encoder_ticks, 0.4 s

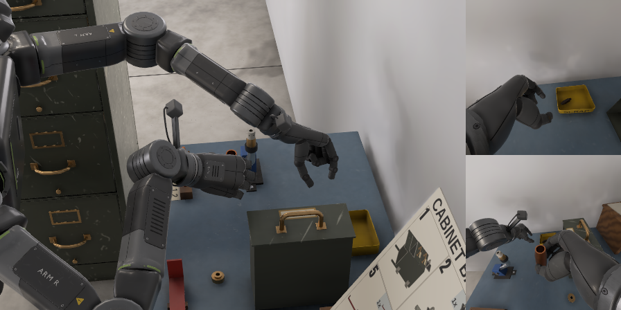R joints 72 46 -61 128 -140 73 -68, 495 -61 230, 23 68 -70, 95 -32 0, 20, tips 15 29 124, 21 64 125, 4 64 125, -12 59 122, -28 61 110. L joints 92 17 -97 69 52 -49 92, 694 19 108, 16 -38 -91, -96 -26 -5, 21, tips 14 -22 124, 15 -72 126, 7 -44 71, -10 -41 62, -21 -39 58. Torso joints 231. Base. Camera 355 -1179 1185, 10 77 -63, 99 -15 -3
2870,2567,1354,3507,461,2876,1270,20,15,29,124,21,64,125,4,64,125,-12,59,122,-28,61,110,3096,2244,940,2829,2640,1490,3092,21,14,-22,124,15,-72,126,7,-44,71,-10,-41,62,-21,-39,58,231,0,0,2048

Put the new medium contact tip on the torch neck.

2874,2567,1356,3508,464,2878,1269,5,17,44,120,20,54,122,5,59,123,-12,59,122,-28,61,110,3159,2454,911,3046,2739,1520,2868,22,15,-21,124,15,-72,126,7,-43,73,-10,-41,65,-21,-39,59,229,0,0,2048
